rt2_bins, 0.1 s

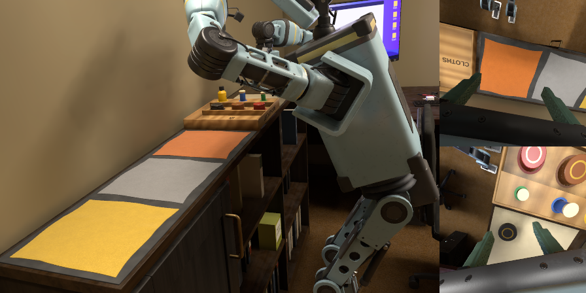R 373 -307 106, -1 0 -100, 86 50 0, 71. L 384 197 259, 0 0 -100, 0 100 0, 110. Base. Camera -106 1345 429, 38 -86 -33, -92 -37 -10

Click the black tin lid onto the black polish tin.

0 128 117 123 128 128 126 84 128 128 128 128 128 128 0 128 128 128
